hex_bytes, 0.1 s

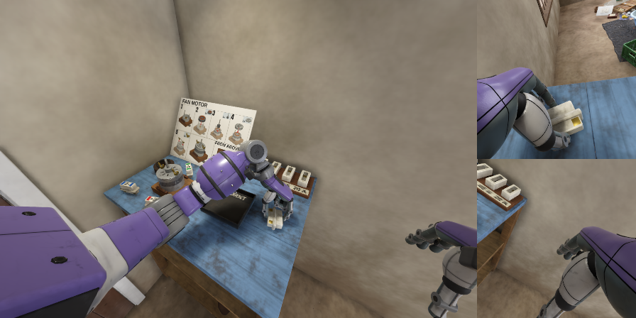R 312 304 113, 0 100 0, 52 0 85, 96, tips 15 -12 123, 21 106 124, 4 106 125, -13 107 122. L 117 438 316, -12 96 -25, -98 -8 17, 24, tips 14 -20 124, 15 -74 125, 6 -45 63, -10 -43 56. Base. Head 31 35. Camera 1287, 0 57 82, 100 0 0

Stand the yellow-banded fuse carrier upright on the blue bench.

8008008008008008000008008008008008008008008008008008008007F67FF80E800800800E75800800800800800800800800800800800800800800800800800
